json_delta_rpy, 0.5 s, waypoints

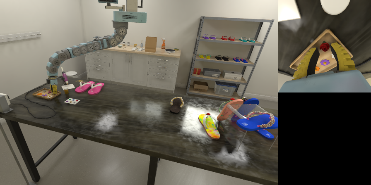R 707 413 920, 10 7 -99, -60 80 0, 36. Base. Camera 61 1698 1589, -9 -88 -46, -100 8 4

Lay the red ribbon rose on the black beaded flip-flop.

{"arm": {"position": {"x": 0.0, "y": -0.6, "z": -5.9}, "rotation": {"roll": 0.0, "pitch": -0.1, "yaw": 0.0}}, "base": {"forward": -0.2, "left": 0.1, "turn_left": 0.0}}
